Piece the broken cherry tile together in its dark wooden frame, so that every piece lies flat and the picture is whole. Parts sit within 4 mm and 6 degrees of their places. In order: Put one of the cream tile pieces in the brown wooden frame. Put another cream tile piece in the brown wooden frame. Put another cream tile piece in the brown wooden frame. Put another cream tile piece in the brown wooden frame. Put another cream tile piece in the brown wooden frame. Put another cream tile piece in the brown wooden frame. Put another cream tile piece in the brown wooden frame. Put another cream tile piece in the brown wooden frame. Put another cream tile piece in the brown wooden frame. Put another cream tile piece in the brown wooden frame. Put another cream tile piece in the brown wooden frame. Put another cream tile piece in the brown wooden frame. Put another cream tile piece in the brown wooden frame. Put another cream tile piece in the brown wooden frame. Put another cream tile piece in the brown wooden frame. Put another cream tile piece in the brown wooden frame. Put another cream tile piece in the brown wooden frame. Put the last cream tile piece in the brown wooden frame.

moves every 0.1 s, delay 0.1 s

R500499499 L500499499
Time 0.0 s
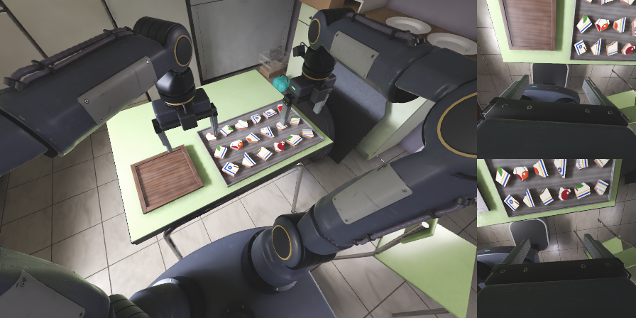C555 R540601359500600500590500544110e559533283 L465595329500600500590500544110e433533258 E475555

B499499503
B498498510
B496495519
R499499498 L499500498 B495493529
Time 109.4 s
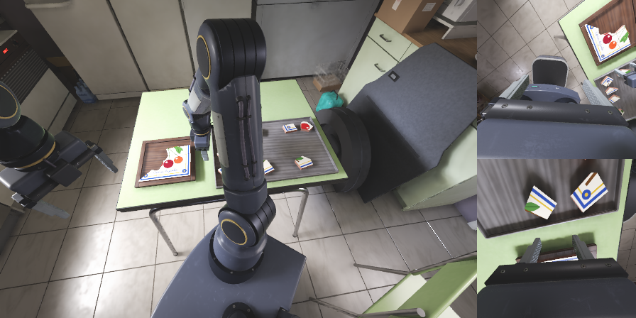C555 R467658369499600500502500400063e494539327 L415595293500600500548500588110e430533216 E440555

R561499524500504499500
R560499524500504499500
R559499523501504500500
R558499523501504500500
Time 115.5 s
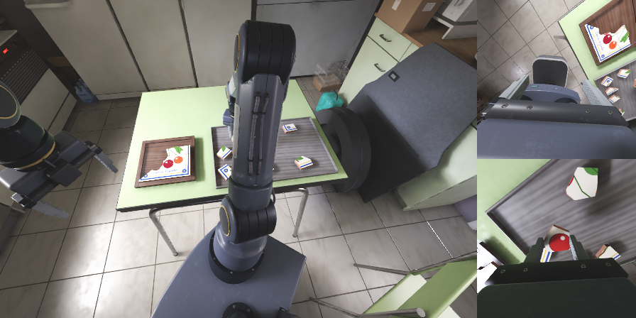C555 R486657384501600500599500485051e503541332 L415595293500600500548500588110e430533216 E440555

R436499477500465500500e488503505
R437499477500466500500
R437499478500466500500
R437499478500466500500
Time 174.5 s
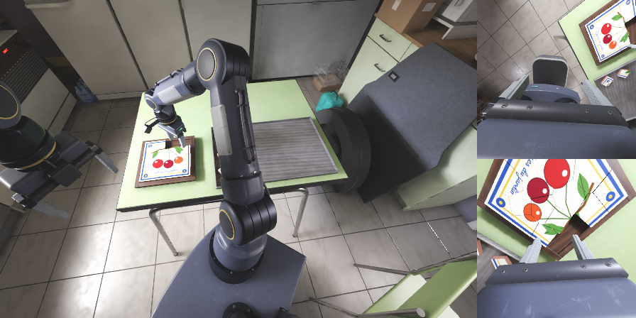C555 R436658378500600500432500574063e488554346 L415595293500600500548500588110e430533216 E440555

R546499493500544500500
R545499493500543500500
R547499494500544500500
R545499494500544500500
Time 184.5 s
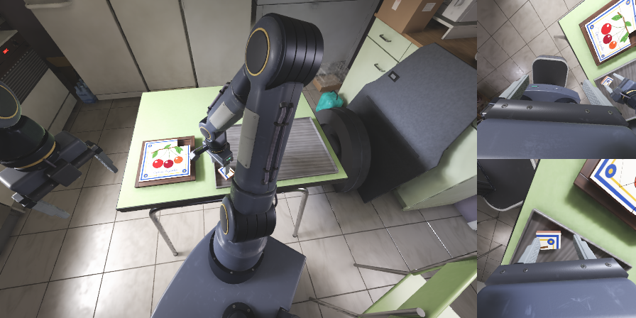C555 R479662349499600500433500574067e511537322 L415595293500600500548500588110e430533217 E440555

R506503495500503499500
R503501497
hold
R501499499
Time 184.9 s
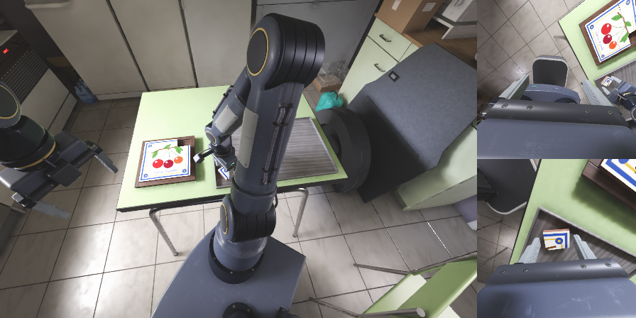C555 R480663348500600500435500576067e511537323 L415595293500600500548500588110e430533216 E440555

hold
hold
R501504499
R501509499
R501511499
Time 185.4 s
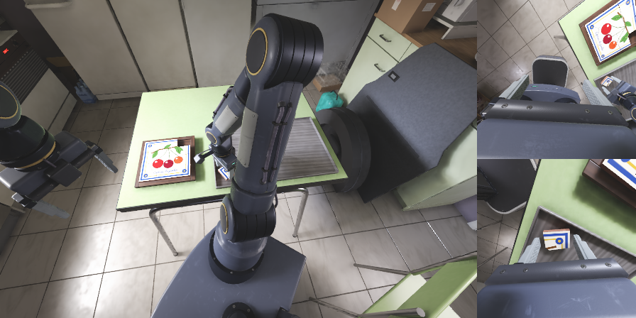C555 R481665348500600500435500576067e510538325 L415595293500600500548500588110e430533216 E440555

R500509500
R500506499
R500501499501500501500
hold
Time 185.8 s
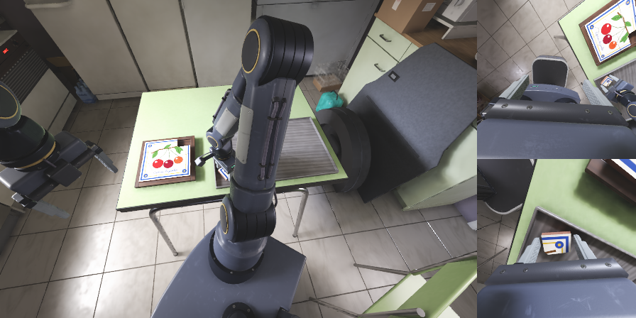C555 R481668348500600500435500576067e509539327 L415595293500600500548500588110e430533216 E440555

R501499499500500500478
hold
hold
hold
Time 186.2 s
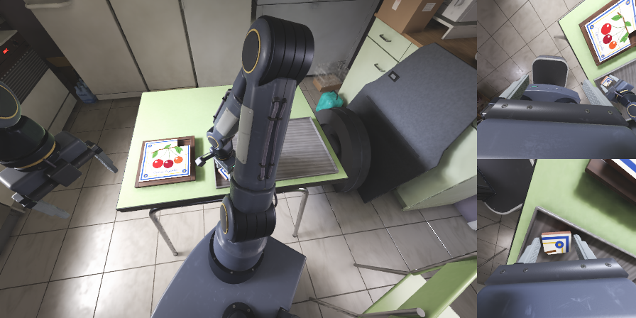C555 R481668348500600500435500576057e509539327 L415595293500600500548500588110e430533216 E440555

R500499498
hold
hold
hold
R500491499
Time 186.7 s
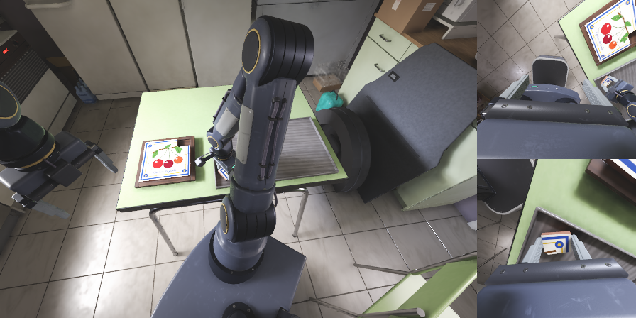C555 R480668348500600500434500576056e509539328 L415595293500600500548500588110e430533216 E440555

R500482500501501500500
R496479503501506500500
R491480507500512500500
R484483513499520500500
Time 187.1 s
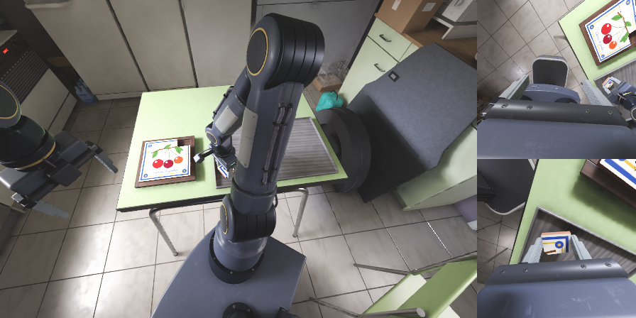C555 R479661349500600501439500579056e511536321 L415595293500600500548500588110e430533217 E440555

R477486519500528500500
R471492524500537500500
R467496527500542500500
R465499529500544500500
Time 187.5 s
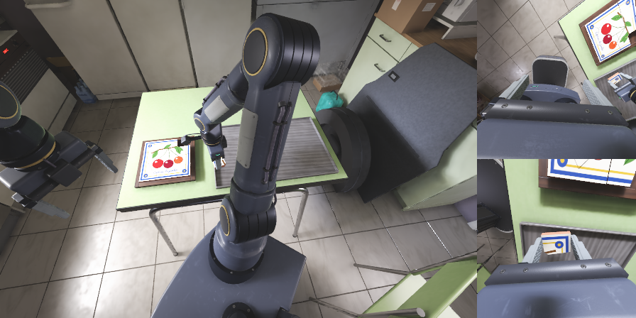C555 R467657360500600500489500599056e507539328 L415595293500600500548500588110e430533216 E440555

R465499529501545500500
R466499529501545501500
R465498529501545501500e477515520
R465499528500544500500
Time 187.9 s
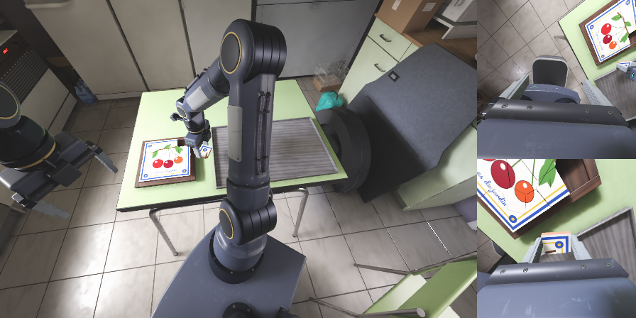C555 R453657371500600500545500589056e497544337 L415595293500600500548500588110e430533216 E440555

R466499529500544500500
R470500526501539501500
R474502521501534501500
R479505516501527500500
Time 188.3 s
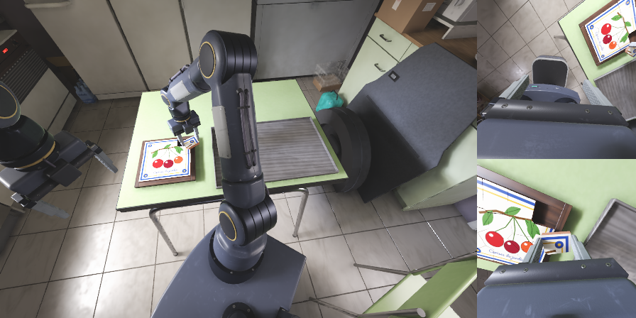C555 R439657382500600500588500547056e485551342 L415595293500600500548500588110e430533216 E440555

R484507513500520500500
R489507509500514500500
R493505505501509500500
R497503502501505501500
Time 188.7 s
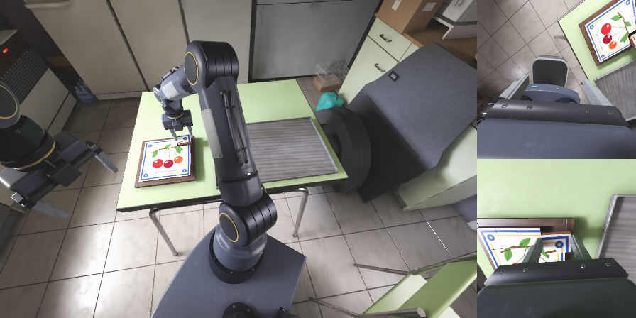C555 R432660388500600500598500520056e479555345 L415595293500600500548500588110e430533216 E440555

R499500500
hold
R500499499500500500500
hold
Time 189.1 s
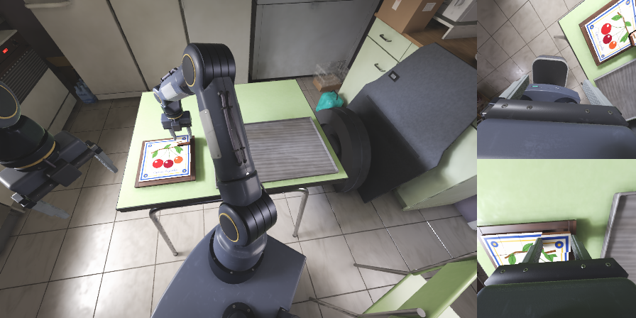C555 R432661388500600500598500518056e479555345 L415595293500600500548500588110e430533216 E440555

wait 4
R500500499
R500502498
R501504498
R501505498
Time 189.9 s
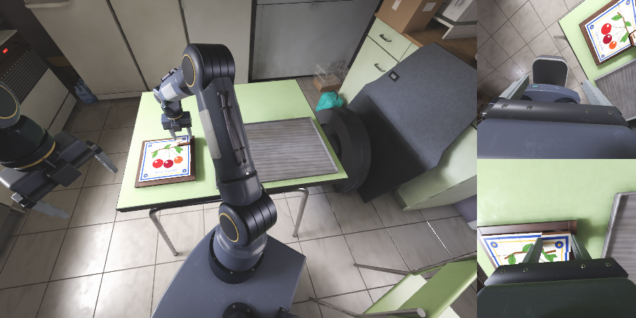C555 R432662388500600500598500518056e478556345 L415595293500600500548500588110e430533216 E440555

R500504498
R499503497
R500503498
R500503499
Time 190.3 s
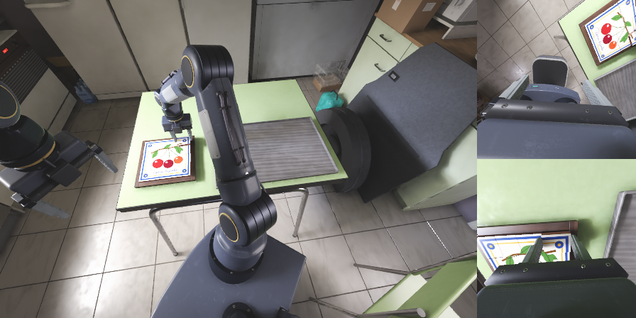C555 R432664388500600500598500518056e478557346 L415595293500600500548500588110e430533216 E440555

hold
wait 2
R501499499500500500514
R501499499500500500505
hold
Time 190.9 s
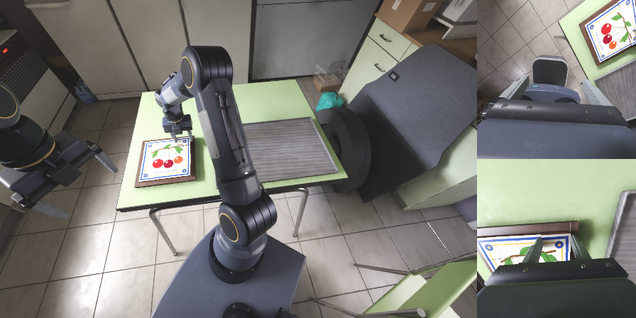C555 R432665388500600500598500518056e477557346 L415595293500600500548500588110e430533216 E440555

hold
hold
hold
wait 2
R500493499
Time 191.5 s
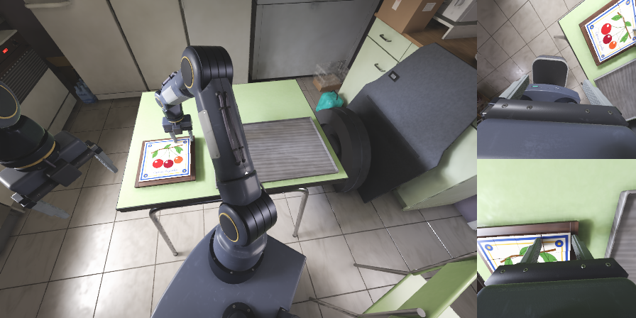C555 R432665388500600500598500518061e477557346 L415595293500600500548500588110e430533216 E440555

R500488498500500500540
R501489496500499500540
R502490494500497500540
R503480491500494500540
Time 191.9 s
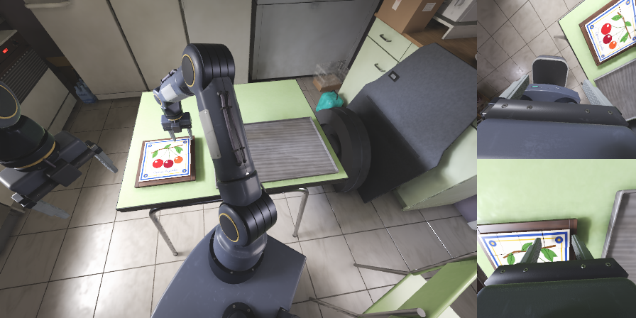C555 R432661387500600500598500520061e479555344 L415595293500600500548500588110e430533216 E440555

R504464489500492500540
R506451485500491500536
R506444483500489500500
R506446484500489499500
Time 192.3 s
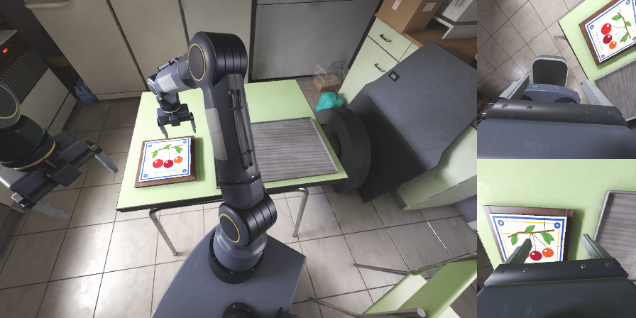C555 R435639381499600500594501535110e487546336 L415595293500600500548500588110e430533216 E440555

R505456486500491499500
R504464489500493500500
R503471491500494500500
R502480494500496500500
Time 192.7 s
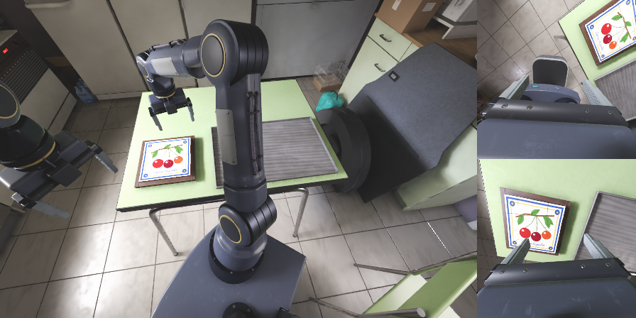C555 R436625377500600500590500545110e494541330 L415595293500600500548500588110e430533216 E440555

R502487496500498500500
R501493497500499500500
R501496498
hold
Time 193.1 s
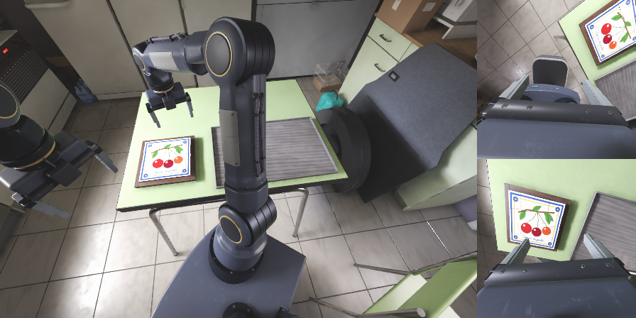C555 R436623376500600500589500546110e495540329 L415595293500600500548500588110e430533216 E440555

hold
R500499498
hold
hold
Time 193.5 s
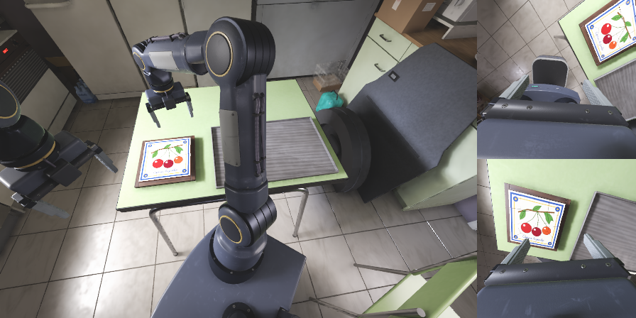C555 R436623376500600500589500546110e495540329 L415595293500600500548500588110e430533216 E440555

hold
hold
hold
hold
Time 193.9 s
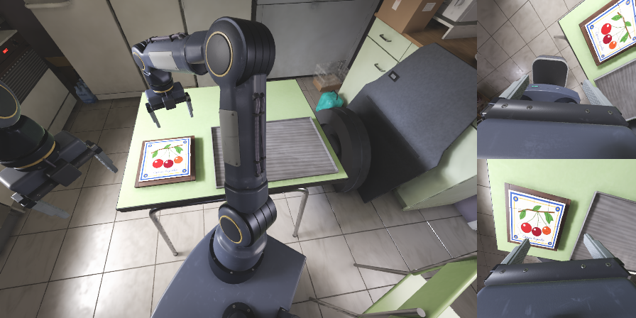C555 R436623376500600500589500546110e495540329 L415595293500600500548500588110e430533216 E440555

done
